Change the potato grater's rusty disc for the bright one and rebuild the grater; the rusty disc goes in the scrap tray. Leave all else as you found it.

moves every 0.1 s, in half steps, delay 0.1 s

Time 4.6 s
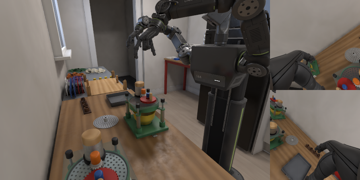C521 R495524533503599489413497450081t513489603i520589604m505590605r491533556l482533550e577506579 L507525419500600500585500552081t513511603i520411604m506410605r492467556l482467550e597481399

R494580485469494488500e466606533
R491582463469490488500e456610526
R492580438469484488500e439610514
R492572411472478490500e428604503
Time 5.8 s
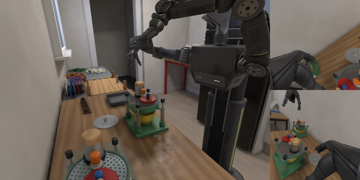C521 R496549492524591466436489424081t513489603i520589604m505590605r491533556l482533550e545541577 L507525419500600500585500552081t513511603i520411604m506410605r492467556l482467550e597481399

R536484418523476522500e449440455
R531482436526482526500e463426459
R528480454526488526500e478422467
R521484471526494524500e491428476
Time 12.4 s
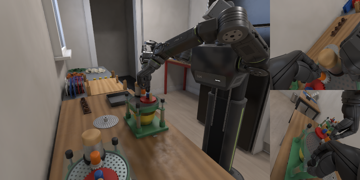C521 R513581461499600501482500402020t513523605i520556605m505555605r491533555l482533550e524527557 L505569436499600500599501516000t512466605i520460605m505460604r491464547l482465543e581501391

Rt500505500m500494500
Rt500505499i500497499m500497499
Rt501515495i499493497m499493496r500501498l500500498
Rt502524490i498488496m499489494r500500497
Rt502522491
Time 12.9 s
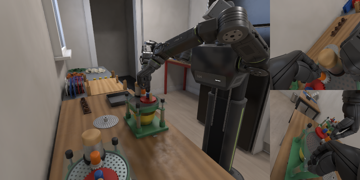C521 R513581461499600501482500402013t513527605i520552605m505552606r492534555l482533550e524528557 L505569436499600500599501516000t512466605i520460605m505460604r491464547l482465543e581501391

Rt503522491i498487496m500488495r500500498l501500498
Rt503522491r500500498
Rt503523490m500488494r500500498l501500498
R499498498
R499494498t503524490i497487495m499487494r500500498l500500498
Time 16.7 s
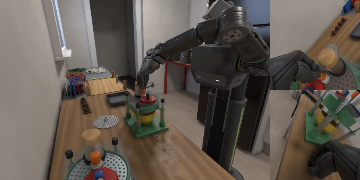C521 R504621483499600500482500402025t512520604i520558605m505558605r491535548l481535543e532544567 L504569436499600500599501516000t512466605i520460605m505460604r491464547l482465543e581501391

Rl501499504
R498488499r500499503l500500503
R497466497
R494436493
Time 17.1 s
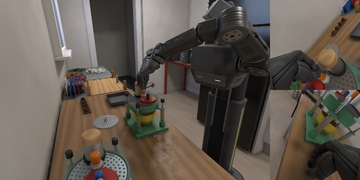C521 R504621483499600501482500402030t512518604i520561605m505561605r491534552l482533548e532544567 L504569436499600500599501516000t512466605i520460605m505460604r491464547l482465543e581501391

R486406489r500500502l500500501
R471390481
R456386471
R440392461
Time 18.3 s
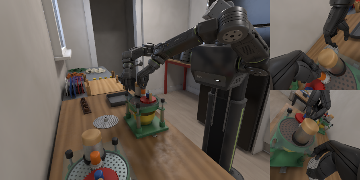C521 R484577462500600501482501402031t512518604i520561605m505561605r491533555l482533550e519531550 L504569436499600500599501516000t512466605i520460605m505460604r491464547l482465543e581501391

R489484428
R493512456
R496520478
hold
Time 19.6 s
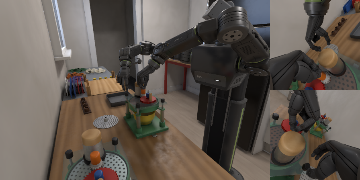C521 R482573448499600501482500402031t512518604i520561605m505561605r491533555l482533550e514528539 L504569436499600500599501516000t512466605i520460605m505460604r491464547l482465543e581501391

R496518501
R494532502
R494542502e498510499
R498542499t500503500i500497500m500497500e498510499
R498536499t500505500i500494500m500495500e498508499
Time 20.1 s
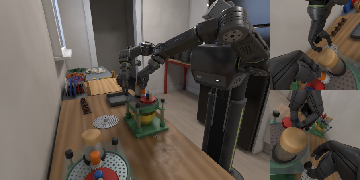C521 R481576449499600501481501402031t512518604i520561605m505561605r491533555l482533550e514529539 L504569436499600500599501516000t512466605i520460605m505460604r491464547l482465543e581501391

R499528498m500495500e498508499
R498518499t500504500i500494500m500495500e500502500
Rt500504500i500494500m500495500
Rt500504500i500494500m500495500
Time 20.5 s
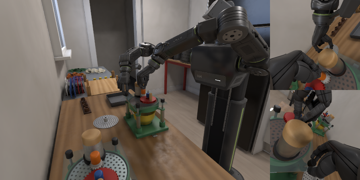C521 R481581449500600501481501402020t512523604i520554606m505555605r491533555l482533550e514530539 L504569436499600500599500516000t512466605i520460605m505460604r491464547l482465543e581501391

Rt500504500i499500500m500495500
Rt500501500i499497499m500499499
Rt501510497i498492497m500495497r500501499l501500499
Rt502518494i498488496m500491496r500500497l501500498
Rt502519493i498488496m500491496
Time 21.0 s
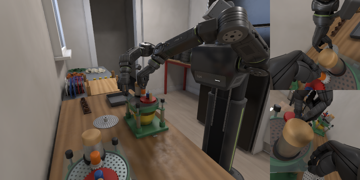C521 R481582449499600501482500402013t512526604i520552606m505552605r491534555l482533549e514530539 L504569436499600500599501516000t513466605i520460605m505460604r491464547l482465543e581501391

Rt502517493r500500498l501500498
R499500498t502516494r500500498l501500498
R499496498r500500498
R500494500r500500498l500500498
R500488500t502518493r500500498l500500498
R502484499t503520492i498488495m500490495r500500498
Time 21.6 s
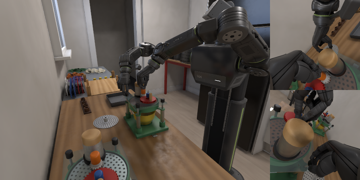C521 R481582449499600501482500402012t512527604i520551606m505551605r492533551l482533546e514530539 L504569436500600500599500516000t512466605i520460605m505460604r491464547l482465543e581501391

R499478498t503522491i497486495m500488495r500501498l500501498
R499474498t503523490m499488494
R498476499t502516494i498490496m499491496r500501499
R497474497r500501499l500501499
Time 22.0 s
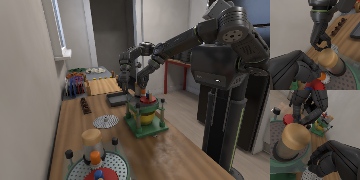C521 R481578449499600501481500402011t512528604i520551606m505551605r492534548l482534544e514529539 L504569436499600500599501516000t512466605i520460605m505460604r491464547l482465543e581501391

R499476498m500492496
Rr500501499
R499494498
hold
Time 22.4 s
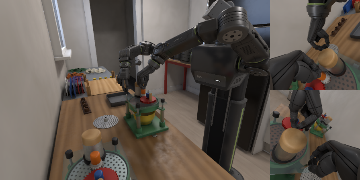C521 R481575449499600501482500402011t512527604i521550605m504551605r492535547l482535543e514528539 L504569436499600500599501516000t512466605i520460605m505460604r491464547l482465543e581501391

hold
hold
R495486510t502513496i498492498m500494498r499501500
R490476524t501511497i498493498m501495498
R480498552t501510497
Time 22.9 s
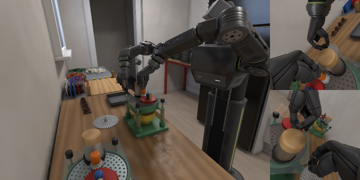C521 R481573450499600501481500402011t513527604i521551606m504551605r491536547l482535543e514528539 L504569436499600500599500516000t512466605i520460605m505460604r491464547l482465543e581501391

R473538577t501509497i498493498m500496498
R466576589i499494498
R466598589t501508498e522540552
R472614573m500497499
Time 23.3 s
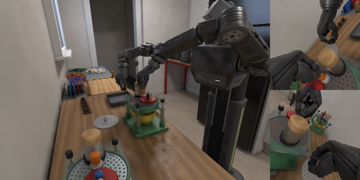C521 R477579461499600500482500402012t513526604i520551606m505551605r491536547l482535543e517531546 L504569436499600500599501516000t512466605i520460605m505460604r491464547l482465543e581501391

R481626554i499495498
R487636533
R493640517t500508498
R496636507e488542481
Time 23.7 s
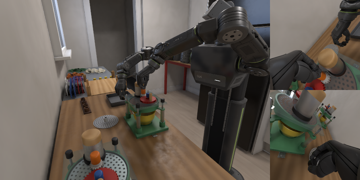C521 R474599470500600500482500402012t513526604i521551605m505551605r491536547l482535543e519538551 L504569436499600500599501516000t512466605i520460605m505460604r491464547l482465543e581501391

R499624502t500507498i499496499m500497499e487534477
R500596500t500502500i500499500m500499500e490530480
R499568498t501500500i500501500m500501500e494524485
R499538498t501499500i500501500m500501500
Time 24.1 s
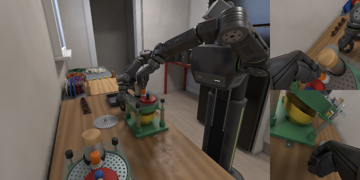C521 R473618471500600501482500402014t512525604i521551606m505552605r491536547l482535543e517544548 L504569436499600500599501516000t512466605i520460605m505460604r491464547l482465543e581501391

R499518498t500498500i500502500m500502500
Rt500497500i500502500m500503500
Rt500494500i500507500m500506500r500499501l500500501
Ri499507500m500506500r500500503l501498502
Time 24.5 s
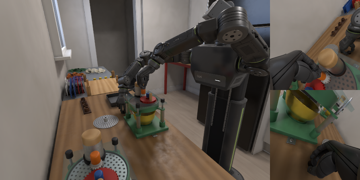C521 R473621471499600501482500402019t512523604i521554606m505555605r491536547l482535543e516546547 L504569436499600500599501516000t512466605i520460605m505460604r491464547l482465543e581501391

Rm500505500r500499505l500498504
Rr500499503l500499503
R499486498r501498503 L501516498t501491497i499502499m500500499
R499460498r501499503l501500501 L503500497t501501499i500494501m500492501r500501502l501501503
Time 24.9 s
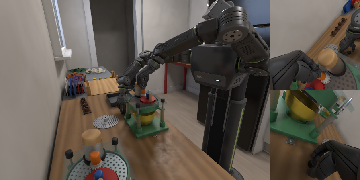C521 R473621471499600501482500402029t513519604i520560606m505560605r491535552l481533547e516546547 L504569436499600500599501516000t512466605i520460605m505460604r491464547l482465543e581501391

R499424498500502500500l501500501 L509482495t500512500i501485501m500483501r500501505l501502505
R501390498500508500500r500500502l500500501 L516460491t500516500i500481501m500483501r500501507l501502506
R509366495500512500500l500500501e516452526 L526450488500510500500i500482500m500487501
R516354491500518500500l500500501e515448523 L533460486501526502500t500507500i499491499r500500503l500501502
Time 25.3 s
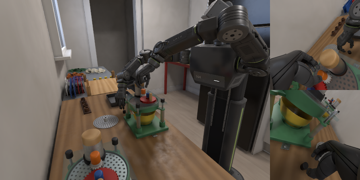C521 R472609471500600500479500402030t512518604i520560606m505561605r492534555l482533548e518543549 L505566435500600500599500516021t512478605i521444606m505443605r491466553l482467548e583500391

R527356479500520500500t500505500i500494500m501495500l500500502e510452512 L535484485501540502500i500497500l500500501
R537366462500520500500e504454501 L532502482500546500500
R547376446500520500500i500493500m500495500e498452488 L528512481500548500500
R556380437500520500500t500504500i500493500m500495500 L528514483500550500500
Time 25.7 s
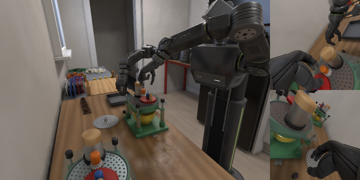C521 R477587467499600500469500405021t513522604i520555606m506556605r492534555l482533550e520535553 L510563433500600500600500495030t512482604i520439606m505439606r491466555l482467550e588499383

R563382433500522500500i500493500m500495500 L530514483500550500500
R567384430500522500500t500504500i500493499m500494500 L533514484500550500500
R567386430500522500500t500504500i500493499m500494500 L531514485500550500500e517540453
R565386431500520500500t500504500i500494500m500494500 L531516485500550500500
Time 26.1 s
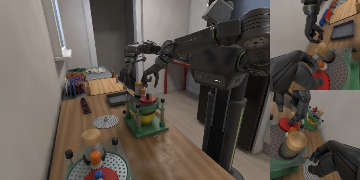C521 R486568456499600501458500409009t513526604i520546605m505550606r492534555l482533550e519527549 L514565430500600500595500468030t512482604i520439606m505439606r491466555l482467550e591504374

R565386431500520500500t500504500m500494500e495426441 L530516483500552500500
R567386430500520500500t500504500m500495500e499422434 L530514483500552500500
R568396427500522500500t500505500e504420430 L530514483500552500500
R569416425500522500500t500505500e507426425 L531514485500550500500
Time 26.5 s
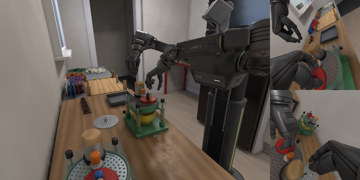C521 R496549445499600501448500415000t513531604i520542606m506543606r492534555l482533550e518515540 L519568428500600500582500442030t512482604i520439606m505439606r491466555l482467550e594511367

R558466437498522501500t500505500 L531514485500550500500
R540536459498520501500t500503499i499498499m500498499 L531514485500550500500
R520596482498520501500t500506498i499497499m499496498r500500499l501500499 L529514485500552500500
R507630496500520500500t500505498m499497498r500500498l501500498 L527514486500552500500
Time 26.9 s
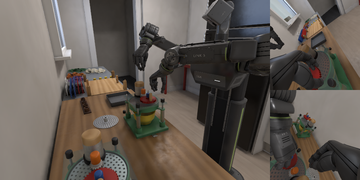C521 R504546435499600501438500422000t513534605i520542605m506542606r492534555l482533550e519506530 L524570425500600500563500422030t512482604i520439606m505439606r491466555l482467550e595520362

R502628501499516498500r500500497e478538484 L525514486500548500500
R502606501t500504499m500498499l500500498e483530486 L524512489500540500500
R504576501 L519508492500528500500
R502550499r500501499l500501499 L513504496500516500500
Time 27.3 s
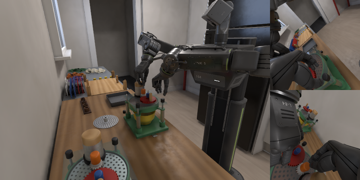C521 R504565435500600501431500427000t512535604i520541605m505542605r492534552l482533547e516512528 L527572423500600500541500409030t512482604i520439606m505439606r491466555l482467550e596527359

R500532500
R498524501t501503498m500498499
R498526499t501507497i499497498m500497498
R496526499t502510496i498495498m500495497r499501498l500500499
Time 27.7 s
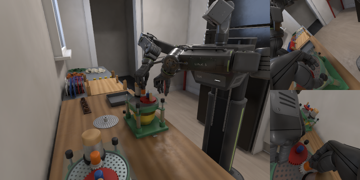C521 R505569435499600500431500427000t512535604i520541605m505542605r492534552l482534547e515513527 L529572423499600500537500407030t512482604i520439606m505439606r491466555l482467550e596529359

Rr499500498l500500498
Rt502510497m499496498r500500498
Rr500501498l500500498
Rr500501498
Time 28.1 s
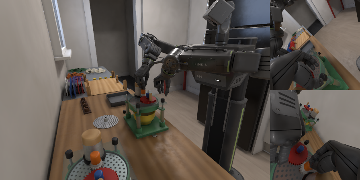C521 R505569435500600500431500427000t512535604i519541605m505541604r492535549l482534545e515514527 L529572423499600500537500407030t512482604i520439606m505439606r491466555l482467550e596529359

hold
hold
L495502497
L493502496
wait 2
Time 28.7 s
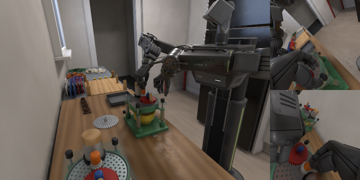C521 R505569435500600500431500427000t512535604i519541605m505541604r492535548l482534544e515514527 L529572423499600500537500407030t512482604i520439606m505439606r491466555l482467550e596529359

hold
hold
L495518497
L494534495
L494542495e499514498
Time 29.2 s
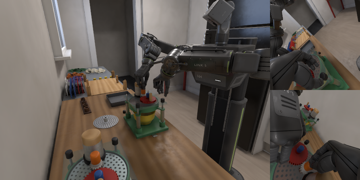C521 R505569435500600500431500427000t512535604i519541605m505541604r492535548l482534544e515514527 L528574423499600500537500407030t512482604i520439606m505439606r491466555l482467550e596529359

L495542497t500496500i500504500m500503500
L498536499t500494500i500506500m500506500
L498530499i500506500
Lt500495500i500506500m500506500
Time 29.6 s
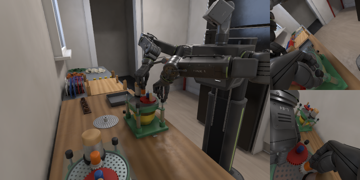C521 R505569435500600500431500427000t512535604i519541605m505541604r492535548l482534544e515514527 L528580422500600500537500407022t512478605i520443606m505443606r491466555l482467550e595532359

Lt500496500i500506500m500506500
Lt500496500i500506500m500506500
Lt500499499i499502499m500502499
L498504499t501489497i498506498m500505497r500500499l500500499
Lt502479492i498510496m500510495r500500498l500500498
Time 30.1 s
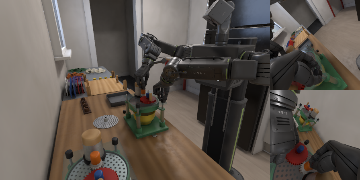C521 R505569435500600500431500427000t512535604i519541605m505541604r492535548l482534544e515514527 L528581422499600500537500407014t512475605i521448606m505448606r491466555l482467550e595533359

Lt503474489i498514495m499513494l501500498
Lr500500498l501500498
Lr500500498l501499498
Lt501483494i498509497m501509496r500500498
L496500499r500500498l500500498
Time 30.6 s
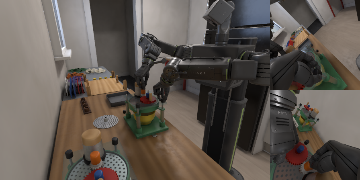C521 R505569435500600500431500427000t512535604i519541605m505541604r492535548l482534544e515514527 L528582422499600500537500407011t513473604i521450605m504449605r492466552l483466547e595533359

L496498499r500500498l500500498
L498496499r500500498
L498492499
L498488499t500481493m499510496r500499498l500499498
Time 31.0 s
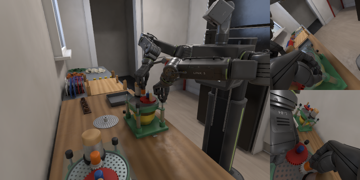C521 R505569435500600500431500427000t512535604i519541605m505541604r492535548l482534544e515514527 L528581422500600500537500407012t513473604i521450605m506448605r492466549l482466545e595533359

L498482499t501478492i497511496m499511495
L498476499t501476490i497513495m499513494
L498472499t502475489m500514493r500499499
L498474499t502483493i498509496m500510495
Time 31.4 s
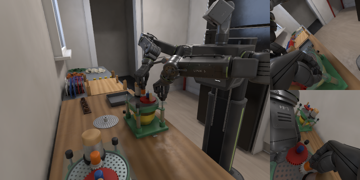C521 R505569435500600500431500427000t512535604i519541605m505541604r492535548l482534544e515514527 L528578422499600500537500407011t512473604i520450605m505448606r492465548l482465543e595532359

L498474499t502483494i498509497l500499500
L498482499i498508497
hold
hold
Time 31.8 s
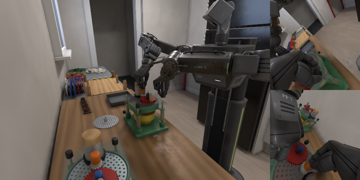C521 R505569435500600500431500427000t512535604i519541605m505541604r492535548l482534544e515514527 L528575422499600500537500407011t512473604i520450605m505448605r492464547l482465543e595530359

hold
hold
L497476497t502485495i499507498m500508497e502484501
L495454489t502487496i499506498e503474503
L492452461500496500500t502488496i499505498m500507497e517478493
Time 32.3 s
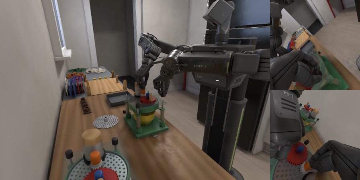C521 R505569435500600500431500427000t512535604i519541605m505541604r492535548l482534544e515514527 L528573422499600500537500407012t512473604i520450605m506448606r492464547l482464543e595530359

L487472429500492500500t502490497m499507497e526494484
L482512403500488500500i499504498m499506497e530518476
L475550395502486499500t501491498i499504499e525534478
L461576399499486498500m500505498
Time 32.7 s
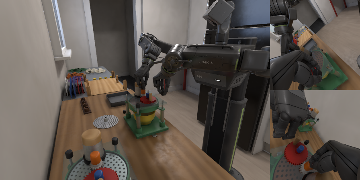C521 R505569435500600500431500427000t512535604i519541605m505541604r492535548l482534544e515514527 L526569411499600500541500409012t513474604i520450605m505448605r492464547l482464543e599528357

L445586406499486498500
L428590419500486500500t501489497
L417594431500486500500i499505498m500506497
L419602445498484501500t501488496i499506498m500507497e448554534
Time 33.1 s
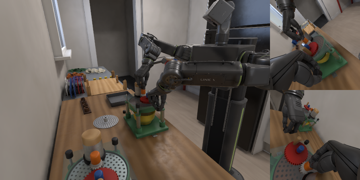C521 R505569435500600500431500427000t512535604i519541605m505541604r492535548l482534544e515514527 L518582397500600501548501412012t513474604i520449605m505448605r492464547l482464543e598536357

L429612457498486501500e449556538
L447624470498486501500e464560534
L463632482498486501500e471566529
L481632491498486501500e484566522
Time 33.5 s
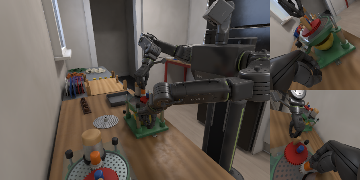C521 R505569435500600500431500427000t512535604i519541605m505541604r492535548l482534544e515514527 L507600390500600501554501416012t513474604i520450605m506448605r492464547l482464543e590545362

L489620497t501491498i499504499m500505498e489562520
L496594499499494502500t500497499i500501499m500502499e496548514
L496566501t500501500i500499500m500499500
L498538499t500501500m500499500
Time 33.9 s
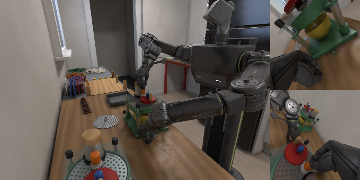C521 R505569435500600500431500427000t512535604i519541605m505541604r492535548l482534544e515514527 L506618389500600500559500419014t512475604i521449605m506448605r492464547l482464543e588555366

Lt500501500i500498500m500498500
Lt500502500i500497500m500498500
Lt500506500i500493500m500494500r500501501l500501501
Li500492500m500494500r500501504l500500502
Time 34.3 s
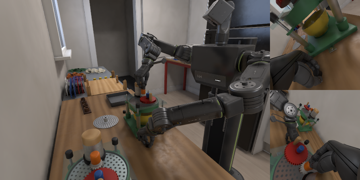C521 R505569435500600500431500427000t512535604i519541605m505541604r492535548l482534544e515514527 L506621389499600500559500419019t512477604i521446605m506445605r492464547l482465543e588557367

Lr500501503l500501503
Li499497500r500501506l501502505
L498488501r500501504
L498466501r500500504l500500501
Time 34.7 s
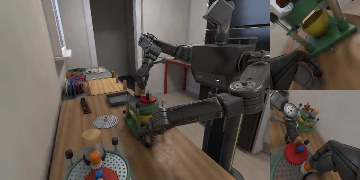C521 R505569435500600500431500427000t512535604i519541605m505541604r492535548l482534544e515514527 L506621389499600500559500419029t512482604i520439605m506440605r492466553l482467547e588558367

L498434499500498500500r500500502l500500501
L498404499500494500500
L498382499499490498500l500501502e516430476
L498370501501486498500e518420478
